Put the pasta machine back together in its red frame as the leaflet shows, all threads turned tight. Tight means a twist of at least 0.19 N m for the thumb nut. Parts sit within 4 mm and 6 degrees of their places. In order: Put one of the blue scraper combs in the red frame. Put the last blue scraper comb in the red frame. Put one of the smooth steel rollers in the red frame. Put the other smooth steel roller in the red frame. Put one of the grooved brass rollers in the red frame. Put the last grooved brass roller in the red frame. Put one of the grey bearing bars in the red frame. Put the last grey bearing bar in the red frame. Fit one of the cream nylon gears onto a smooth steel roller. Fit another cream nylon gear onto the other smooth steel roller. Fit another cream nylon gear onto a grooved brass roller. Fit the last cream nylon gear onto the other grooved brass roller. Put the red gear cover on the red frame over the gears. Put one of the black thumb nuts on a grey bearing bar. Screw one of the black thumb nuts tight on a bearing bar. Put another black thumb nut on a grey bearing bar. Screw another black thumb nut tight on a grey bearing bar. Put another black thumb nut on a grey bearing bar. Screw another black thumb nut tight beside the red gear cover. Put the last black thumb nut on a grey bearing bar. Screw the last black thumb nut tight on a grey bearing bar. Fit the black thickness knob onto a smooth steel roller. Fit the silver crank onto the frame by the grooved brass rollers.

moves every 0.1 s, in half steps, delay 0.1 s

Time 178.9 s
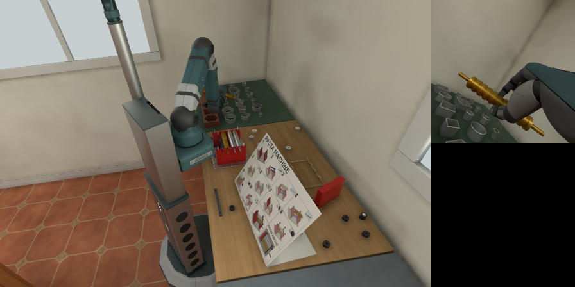C539 R501675598520560577529421554012t515527624i516562625m506545562e480579523

R498498500500500500500
R498498500
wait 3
B498500498
B491500490
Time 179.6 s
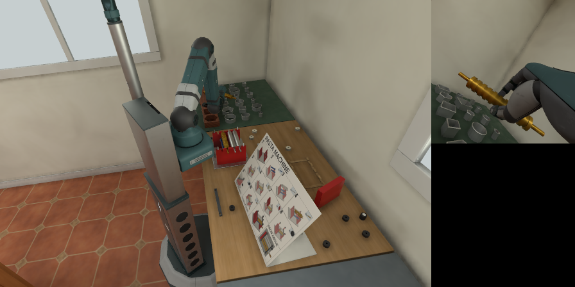C539 R501675598519560577529421554012t515527624i516562625m506545562e480579523

B481500479
B471501467
R498496496 B461502456
B453502447
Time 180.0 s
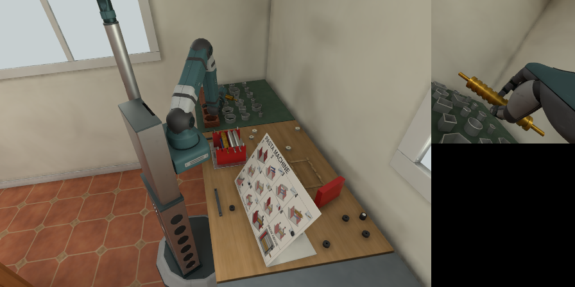C539 R504675589525560576533421552012t515527624i516562625m506545562e476579514

R500498496 B446503441
B440504434
B434504428
B431505426
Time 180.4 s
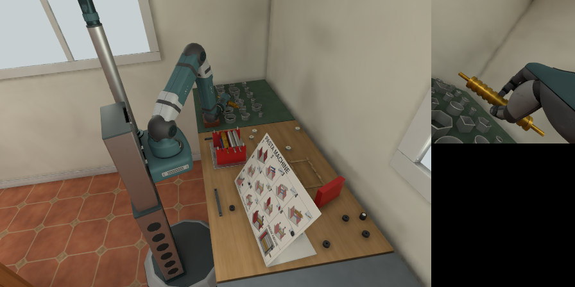C539 R508675568536560571541421546012t515527624i516562625m506545562e470580500

B430505423
B430505423
R502500499 B431505425
B433505427
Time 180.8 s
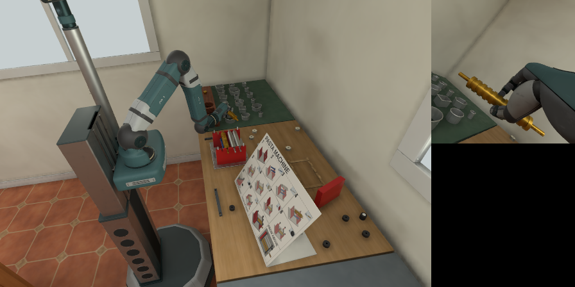C539 R506675537551560561550421536012t515527624i516562625m506545562e455580479

B439504434
B444504440
R501500502 B451503447
B459502456
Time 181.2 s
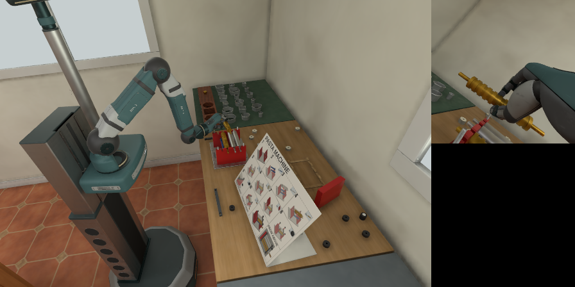C539 R499675510563560549556421525012t515527624i516562625m506545562e437580464

B468502467
R503500500 B478501476
B488501488
R501500502
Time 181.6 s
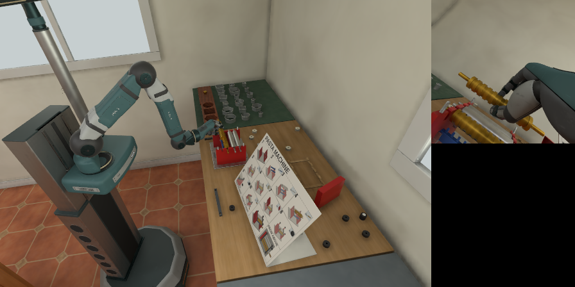C539 R493675496568560542558421519012t515527624i516562625m506545562e425580457

hold
hold
hold
hold
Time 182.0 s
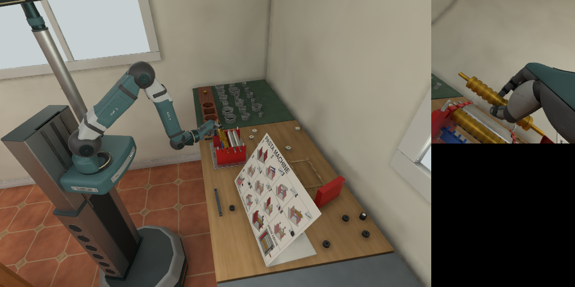C539 R493675496568560542558421519012t515527624i516562625m506545562e425580457

hold
hold
hold
hold
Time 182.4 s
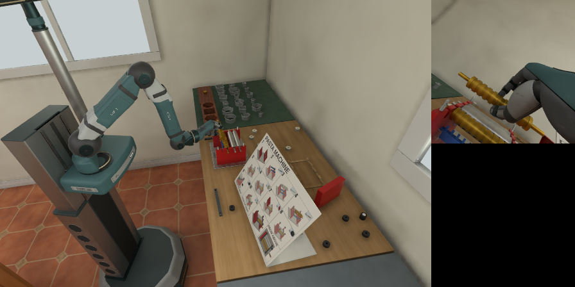C539 R493675496568560542559421519012t515527624i516562625m506545562e426580457

R496516498500500503500 B500500500
R494534495499500506500
R494546495499500506500
R494544495499500506500
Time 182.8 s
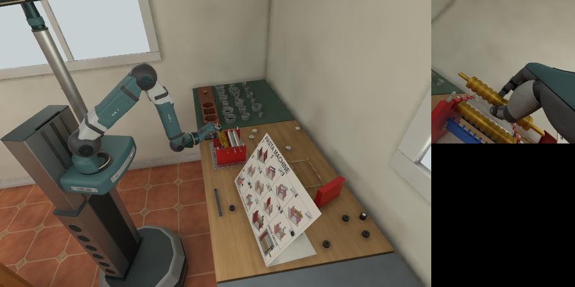C539 R492680495566562542561423519012t515527624i516562625m506545562e427582458

R495528496
R496508498500500503500
Rt504521494i503480493
hold
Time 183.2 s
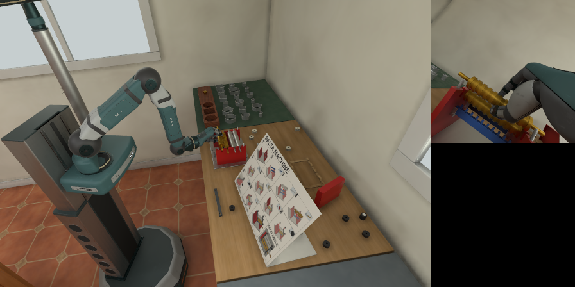C539 R491685495565564542563424519012t515527624i516562625m506545562e429586459

hold
hold
hold
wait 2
R493480501499498496500
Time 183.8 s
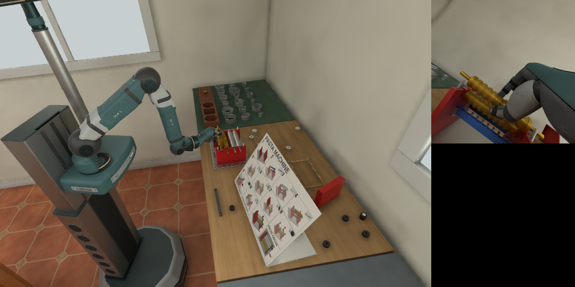C539 R491685495565564542563424519012t517526624i515561625m506545562e429586459

R483460501495498491500
R474444502495496486500
R470438503495496486500
R471440505495496486500t501522493i503481493
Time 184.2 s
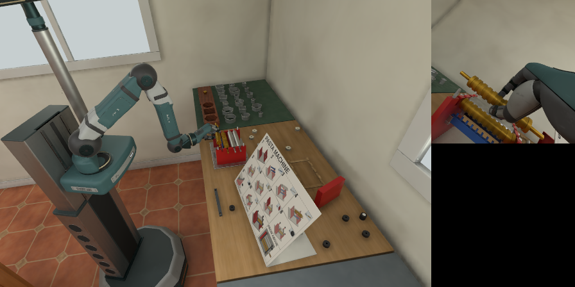C539 R488678495568561541558421522012t517526624i515561625m506545562e426581458

R475448504496496488500
R485468504
hold
hold
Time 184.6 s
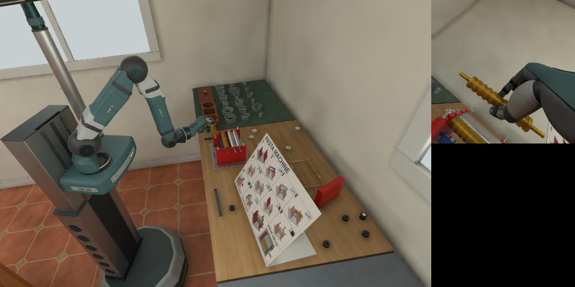C539 R483667496571557541551418525012t515526624i515561625m506545562e420574457

hold
R499498498499500498500 B501500500
B508500500
B518500500
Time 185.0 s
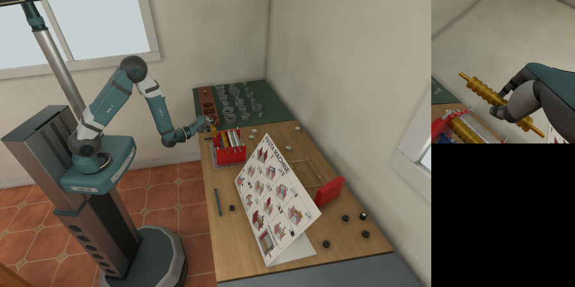C539 R484667496571557541551418526012t515526624i515561625m506545562e420574457

B524500498
B517500496
hold
hold
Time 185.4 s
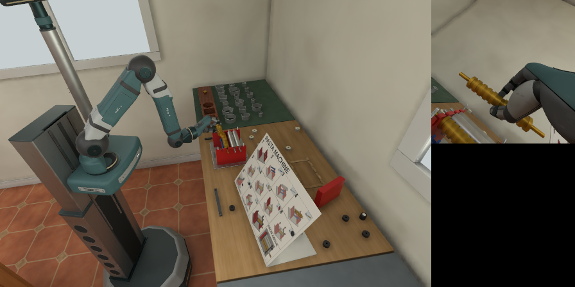C539 R492668495571557541551418526012t515526624i515561625m506545562e428574456

hold
hold
hold
hold
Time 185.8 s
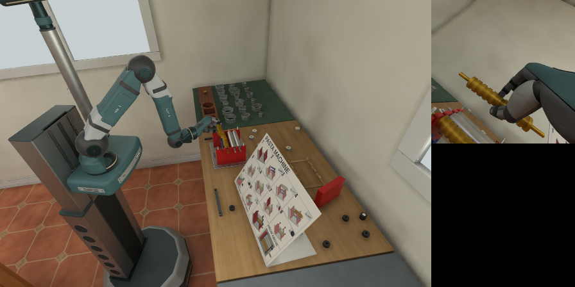C539 R491667494572557540551418526012t515526624i515561625m506545562e428574455

hold
hold
R500502500
R499514498
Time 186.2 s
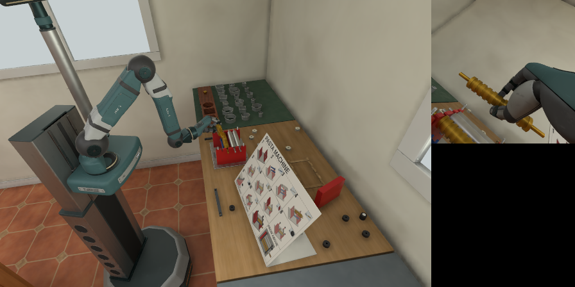C539 R491667495572557541551418526012t515526624i515561625m506545562e428574455

R499532498
R502550499
R502560499
R500558500
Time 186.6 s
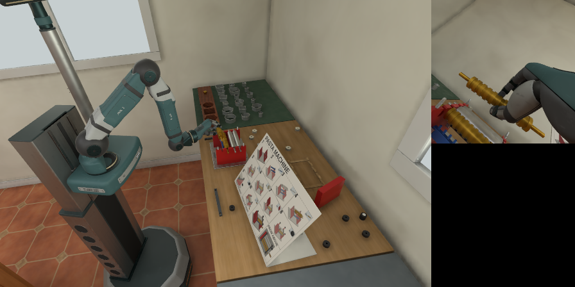C539 R491674495572557541551418526012t515526624i515561625m506545562e432579458

R500548500500500497500
R499526498
R499508498500500500500
hold
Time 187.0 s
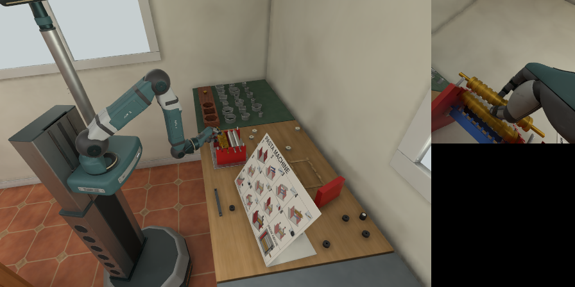C539 R492684495572556541550417526012t515526624i515561625m506545562e437589461

hold
R500500500499500506500
R500500500501500512500
R500498500501500517500
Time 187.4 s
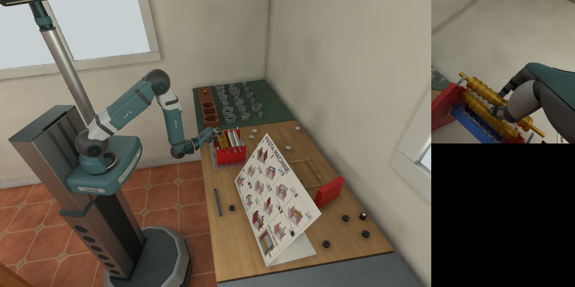C539 R491684495571557540551418526012t515526624i515561625m506545562e437589461

R502498499499500518500
R503500500500502520500
R503502500500502520500
R500500500501502517500
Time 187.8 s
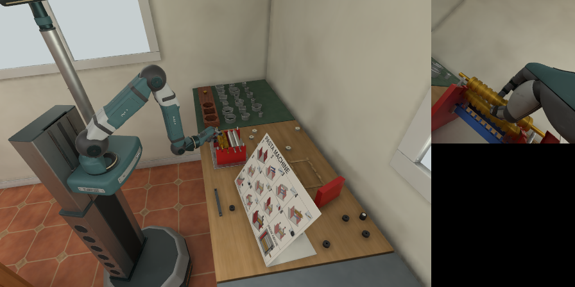C539 R492685495563566540562425525012t515526624i515561625m506545562e435583459

R500500500500502513500
R500502500501500507500
R500506500
R499506498500500497500
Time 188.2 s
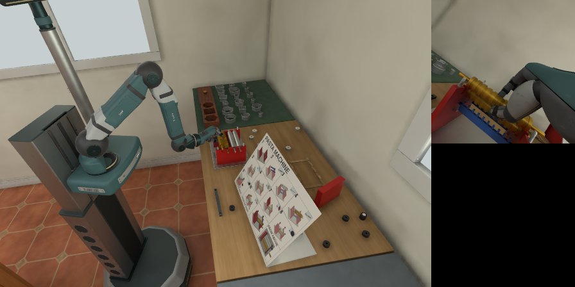C539 R492685495557572540569432525012t515526624i515561625m506545562e433580458

R498504497501500494500
R498504497
R499504498
R500502500
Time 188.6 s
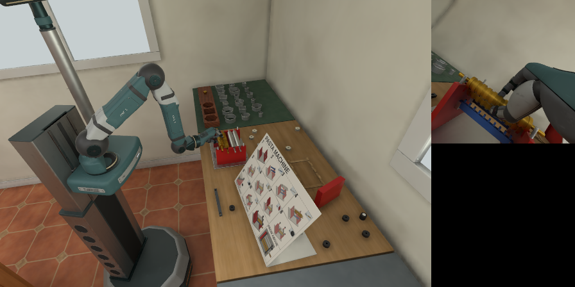C539 R491687495559570540567430524012t515526624i515561625m506545562e434582458

R500500500500500503500
hold
hold
hold
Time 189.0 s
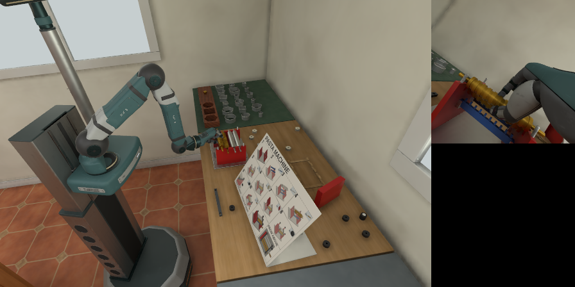C539 R491687495558571540568431524012t515526624i515561625m506545562e434582458

R500506500502500496500
R500514500502500493500
R499516498501500492500
R497514500501500492500
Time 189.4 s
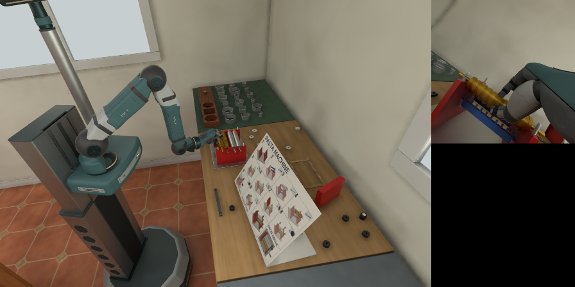C539 R492689495559569541566429524012t515526624i515561625m506545562e436585459

R497512500502500493500
R499510498501500494500
R500508500501500494500
R500506500
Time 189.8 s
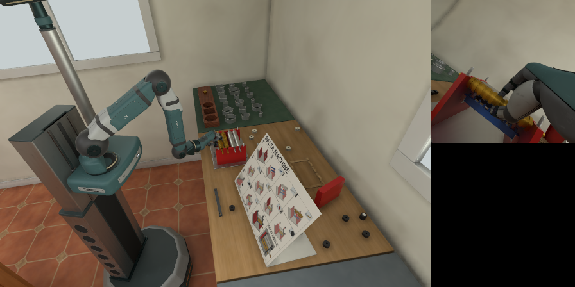C539 R491692495563566541563426524012t515526624i515561625m506545562e438590461

R500506500
R500504500500500500500
hold
hold
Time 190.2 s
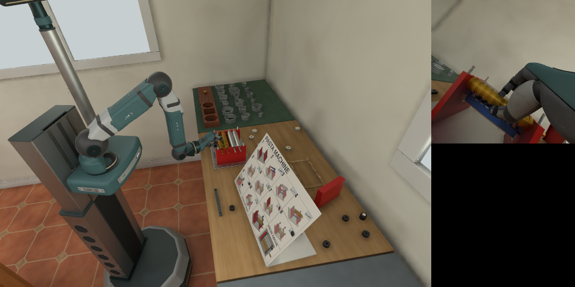C539 R491692495564564542561424523012t515526624i515562625m506545562e439592461

Rt501511497i502490497
Rt500499500i500499500
Rt500498500i500502500
Rt500496500i500504500
